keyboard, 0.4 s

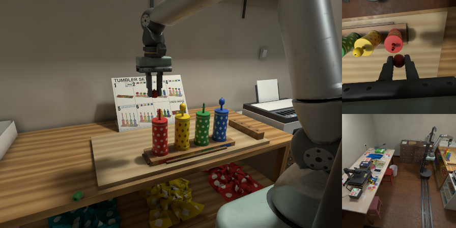R -56 145 645, 0 100 1, -91 0 -42, 22. Base. Camera 419, 0 33 95, 100 -1 0

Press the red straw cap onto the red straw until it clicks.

> d15 f4 w1 x22
